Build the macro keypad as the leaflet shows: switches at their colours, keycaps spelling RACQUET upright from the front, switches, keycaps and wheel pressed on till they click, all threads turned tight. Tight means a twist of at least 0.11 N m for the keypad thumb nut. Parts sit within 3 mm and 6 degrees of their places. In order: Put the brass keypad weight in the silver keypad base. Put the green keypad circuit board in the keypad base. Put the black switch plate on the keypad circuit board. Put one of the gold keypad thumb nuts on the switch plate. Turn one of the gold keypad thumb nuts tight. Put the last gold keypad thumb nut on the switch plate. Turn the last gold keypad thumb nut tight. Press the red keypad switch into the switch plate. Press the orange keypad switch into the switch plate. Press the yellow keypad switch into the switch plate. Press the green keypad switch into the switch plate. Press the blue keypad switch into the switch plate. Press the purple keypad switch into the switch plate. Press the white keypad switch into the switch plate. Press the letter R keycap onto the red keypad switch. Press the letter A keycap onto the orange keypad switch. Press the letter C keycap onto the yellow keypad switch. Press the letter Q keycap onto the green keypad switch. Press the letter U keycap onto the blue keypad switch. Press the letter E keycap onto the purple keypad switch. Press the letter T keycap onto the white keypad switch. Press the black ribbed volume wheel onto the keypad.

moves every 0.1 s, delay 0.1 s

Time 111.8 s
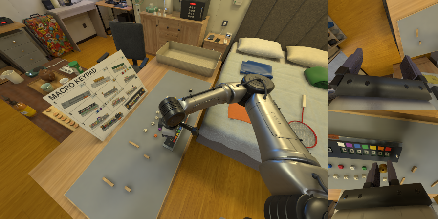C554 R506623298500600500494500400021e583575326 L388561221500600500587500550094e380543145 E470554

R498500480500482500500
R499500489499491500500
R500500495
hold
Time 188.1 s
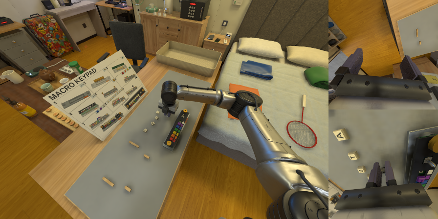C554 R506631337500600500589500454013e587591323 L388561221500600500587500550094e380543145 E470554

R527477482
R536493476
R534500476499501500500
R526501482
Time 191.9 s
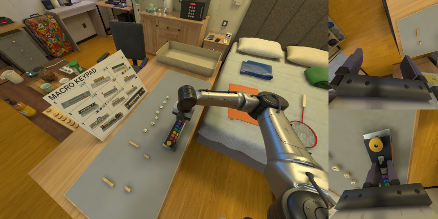C554 R524630325500600500588500453022e605590317 L388561221500600500587500550094e380543145 E470554

R493479502500490500500e492488506
R486484504500480500500
R474491507500469500500
R463498508500462500500
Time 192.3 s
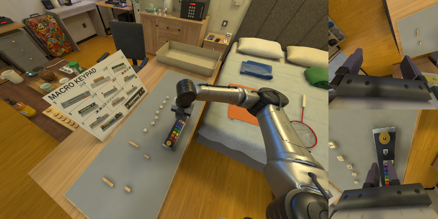C554 R519622326500600500596500474022e598586320 L388561221500600500587500550094e380543145 E470554

R457503510500458500500
R456504511500456500500
R457504511500455500500
R458504510500456500500
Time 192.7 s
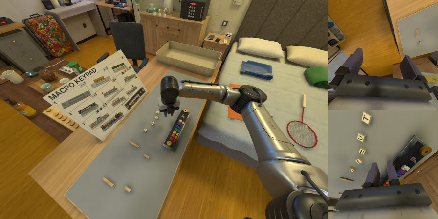C554 R501623331500600500593500537022e579588325 L388561221500600500587500550094e380543145 E470554

R465509508500461500500e467499503
R474515506501468501500e477501501
R487518504501479501500
R496517501500489500500
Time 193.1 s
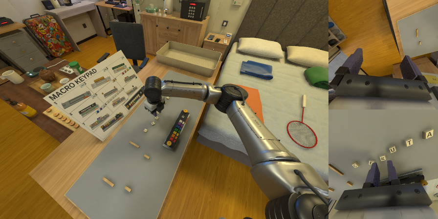C554 R487628334500600500560500580022e568589326 L388561221500600500587500550094e380543145 E470554

R500511500500495500500
R500504500
hold
R500500500
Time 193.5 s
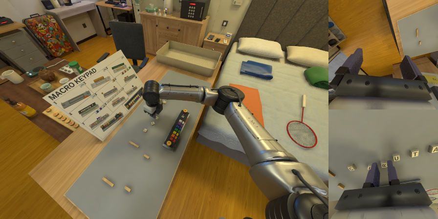C554 R487632334500600500554500584022e568590325 L388561221500600500587500550094e380543145 E470554

hold
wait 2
R500507500500501500500
R501515500500502500500
R501518500
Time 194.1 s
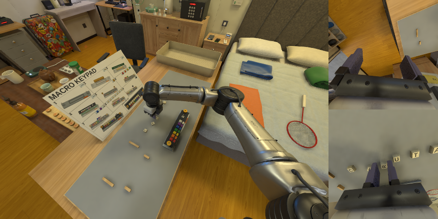C554 R487635334500600500556500583022e568591325 L388561221500600500587500550094e380543145 E470554

R500515500
R500509500
R500504500
hold
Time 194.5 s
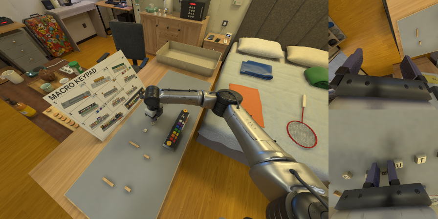C554 R487639334500600500556500583022e568594324 L388561221500600500587500550094e380543145 E470554

hold
R500500500500500500478
hold
hold
hold
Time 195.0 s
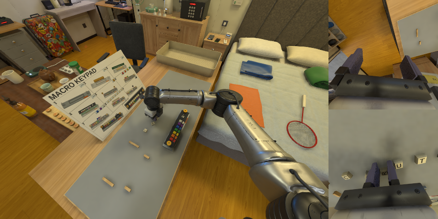C554 R487639334500600500556500583017e568594324 L388561221500600500587500550094e380543145 E470554

hold
hold
R500489500
R500478500500501500500
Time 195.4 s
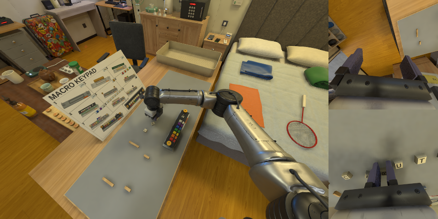C554 R487638334500600500556500583016e568593325 L388561221500600500587500550094e380543145 E470554

R500474501500507500500
R501476498500515500500
R508478488500526500500e507490502
R516481478500535500500
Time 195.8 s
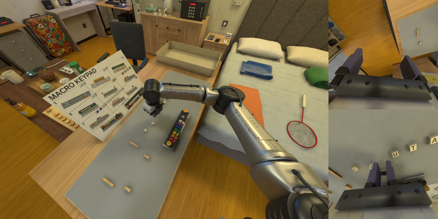C554 R488627332500600500574500568016e569588326 L388561221500600500587500550094e380543145 E470554

R523489469499540500500
R526498462499543500500
R528501459500544500500
R527501460500544500500
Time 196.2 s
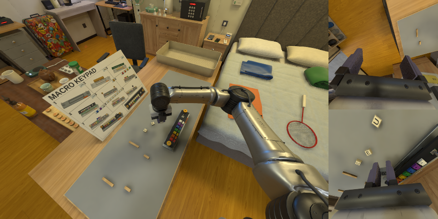C554 R499624317500600501599500510016e580590324 L388561221500600500587500550094e380543145 E470554

R525501463499541500500
R523502468499535499500e516504496
R517501475499526499500e512500498
R512501483499516500500e509500498
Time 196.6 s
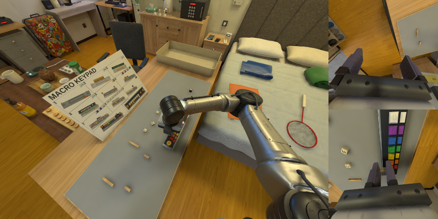C554 R509624303500600500591500459016e586592323 L388561221500600500587500550094e380543145 E470554

R506501491499507500500e504503498
R502500496500502500500
hold
R500500500
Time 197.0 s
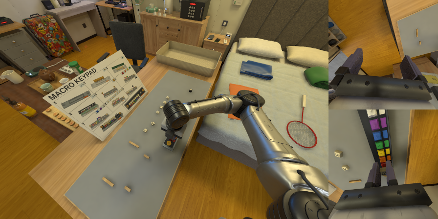C554 R510624300500600500588500453016e588593322 L388561221500600500587500550094e380543145 E470554

hold
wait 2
R500506500
R500511499
R500511499
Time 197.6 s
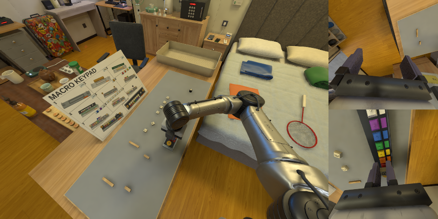C554 R511627300500600500588500453016e588594322 L388561221500600500587500550094e380543145 E470554

R500508500
hold
R500502500
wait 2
R500505500
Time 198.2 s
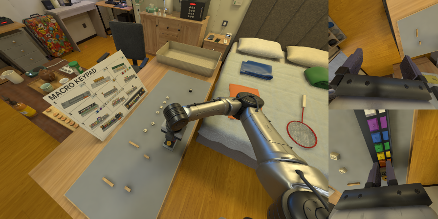C554 R510628300500600500588500453016e588595321 L388561221500600500587500550094e380543145 E470554

R500508500
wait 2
R500504500
R500501500500500499510
R500500500500500500509
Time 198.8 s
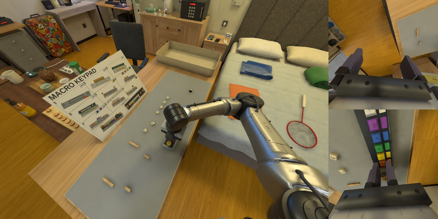C554 R510629300500600500588500453016e588595321 L388561221500600500587500550094e380543145 E470554

hold
hold
hold
hold
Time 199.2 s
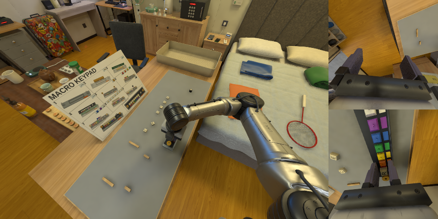C554 R510629300500600500588500453025e589595321 L388561221500600500587500550094e380543145 E470554

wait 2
R500489502
R499480507
R497483522
R495490537
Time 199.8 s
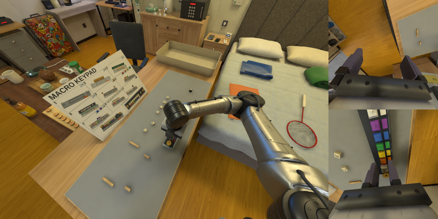C554 R510623303500600500588500453025e588592322 L388561221500600500587500550094e380543145 E470554

R495497545
R494501548
R494502549
R493502549
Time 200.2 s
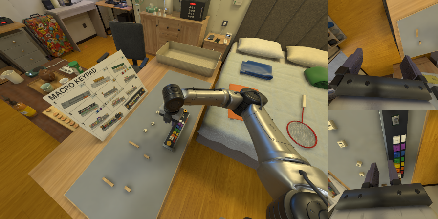C554 R508622322500600499588500453025e588590323 L388561221500600500587500550094e380543145 E470554

R493502549e489493504
R494502549
R494503549
R494504548501499500500
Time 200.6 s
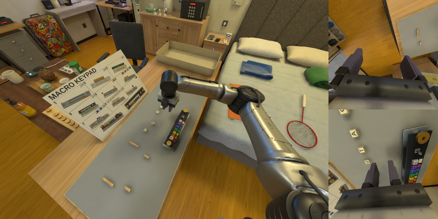C554 R505623344500600499588500453025e582588324 L388561221500600500587500550094e380543145 E470554

R494506547
R494510542
R496516527
R498520512
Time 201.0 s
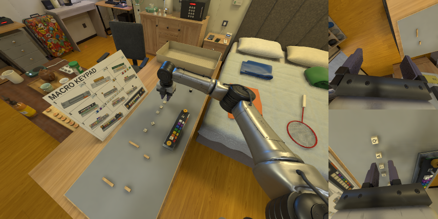C554 R502626363500600499589500454025e574588325 L388561221500600500587500550094e380543145 E470554

R500516503
R500507500
hold
hold
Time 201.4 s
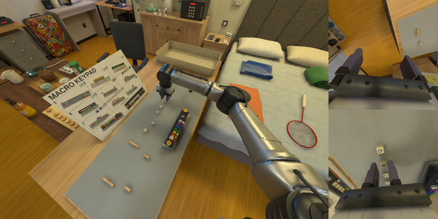C554 R502632365500600500589500454025e573590325 L388561221500600500587500550094e380543145 E470554

hold
hold
hold
R500508500500501500500
R500515500
